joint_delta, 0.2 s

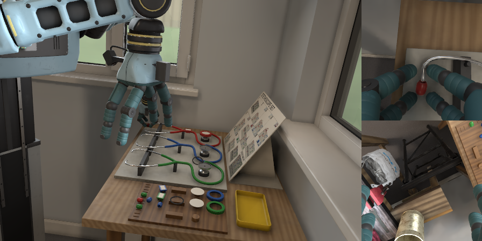R joints 81 17 -67 74 -104 107 144, 535 -69 334, 0 0 -100, 0 100 0, 112, tips 19 -66 131, 19 66 131, -19 66 131, -19 -66 131. L joints 46 110 -123 108 -144 38 71, 27 614 48, -24 40 -88, 86 51 0, 10, tips 19 13 131, 19 -13 131, -19 -13 131, -19 13 131. Torso joints 845. Base. Camera 868 -474 522, -49 81 -31, 83 54 9

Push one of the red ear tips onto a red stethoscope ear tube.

R500500500501500500500500 L503488493496494502513500t500501500i500500500m500500500r500500500 B500500500
